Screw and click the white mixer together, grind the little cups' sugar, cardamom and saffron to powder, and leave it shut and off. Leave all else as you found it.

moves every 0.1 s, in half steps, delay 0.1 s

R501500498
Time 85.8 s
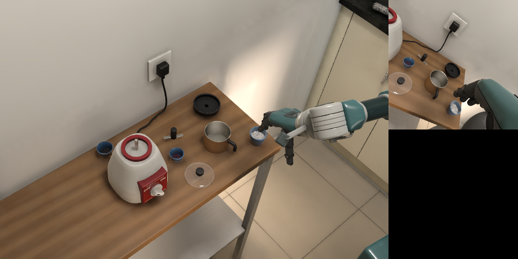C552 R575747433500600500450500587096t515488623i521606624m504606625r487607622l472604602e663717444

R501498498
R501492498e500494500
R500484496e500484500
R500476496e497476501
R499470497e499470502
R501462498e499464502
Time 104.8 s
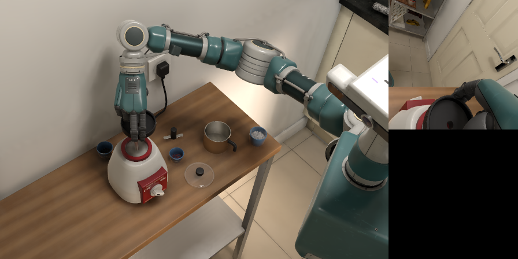C552 R486745441501600501506501400080t516501624i524596625m506597625r490542556l478542551e559715470

hold
hold
R501500496
R502512494
R506534496
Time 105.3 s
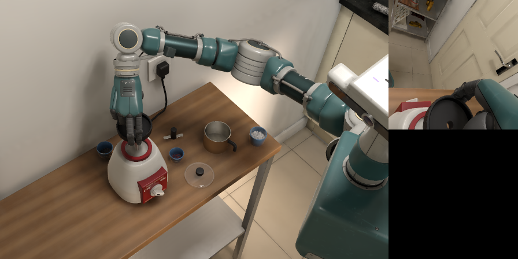C552 R486745440501600501507501400080t516501624i524596625m506597625r490542556l478542551e559715469

R508550497503500499500
R505552498
R501548496
R501544496
R501536496t502545493r500501500
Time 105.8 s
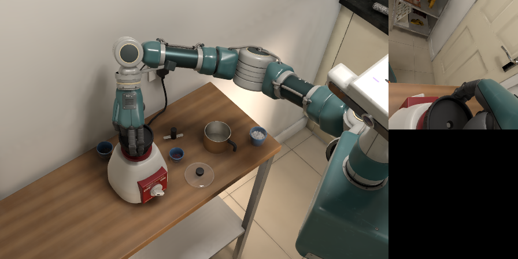C552 R487758440501600502507501400080t516501624i524596625m506597625r490542556l478542551e560721469

R501526496500502500500
R501516496500516500500
R501508496499540502500e534510522
R501508498502562501500
R501508498503578499500
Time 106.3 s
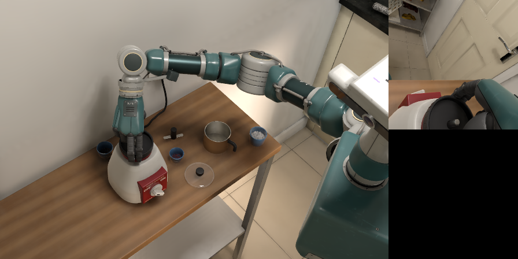C552 R487762440501600501488501401080t515501624i524595625m506597625r490543556l478542551e567724472

R499510497500588500500
R499510497500592500500
R498510499502590501500
R498510499503590499500
R498510499501590498500
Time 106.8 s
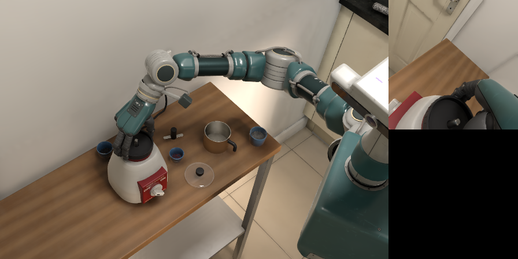C552 R487763440501600500421501439080t516501624i525595625m507597625r490543556l478542550e581727479

R498510499500588500500
R497510501502578501500
R499510504503562499500e495506496
R498510506503542499500t507546493e493502497
R498508506t510545493
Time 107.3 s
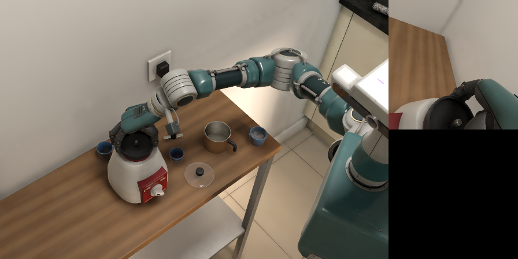C552 R487763439500600499400500499080t510501624i526594625m508597625r490543556l478542550e582728479

R498508506501510498500
Rt511546493
hold
R498508506501504498500t506524500i497488501m498488500
R499506504501502498500t499500500i499500500m500500501
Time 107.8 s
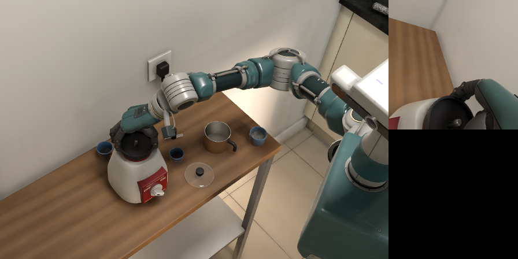C552 R487763439500600499400500502080t511500624i526595625m509597625r490543556l478542550e582728479

R499506502501502498500t499499500i500501500m500501500
R500504500501502498500t499499500i500502500m500502500
R503500499500500500500t499500500i500502500m500502500
R504494495502498501500t499500500i500503500m500503500
R503492493502496501500t501493500i499504501m499508500r500499504l500499503
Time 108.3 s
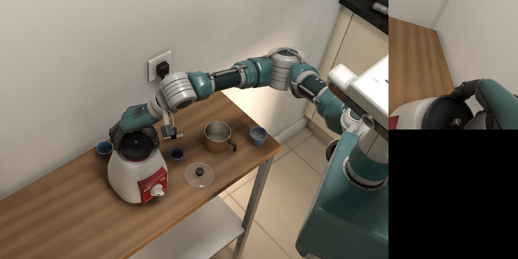C552 R486764440501600499400501501087t511496624i526598625m509600625r490543556l478542550e582728479

R501488492500496500500t503490499i498505500
R502474494t504492499i498506499m498505500r500498507l501498506
R501452496l501499503
R509440504500494500500t502500500i499503499r500500503l500500502
R525444512500484500500r500500502l501499503
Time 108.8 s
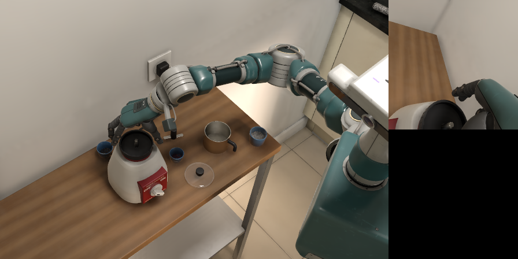C552 R487755439501600499400501498096t515487623i524605624m507606625r490541563l478540556e582724480

R552460531500470500500r500500502
R581482550500454500500l501499503
R600502561500442500500r500500502
R604518563500436500500
R599536559500436500500
